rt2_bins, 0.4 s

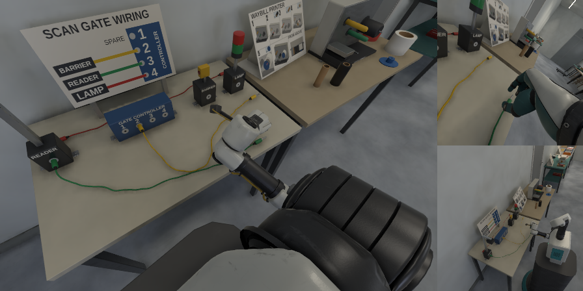R 339 -442 88, 22 -22 -95, 15 -95 26, 15, tips 15 26 124, 15 68 125, 7 43 74, -10 41 66, -21 39 59. Base. Head -40 52. Camera 73 -52 612, 43 -40 -81, -64 -77 3

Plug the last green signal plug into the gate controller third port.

0 125 124 125 110 158 160 216 128 128 128 128 128 128 128 128 128 128 128 128 128 128 128 128 128 128 128 128
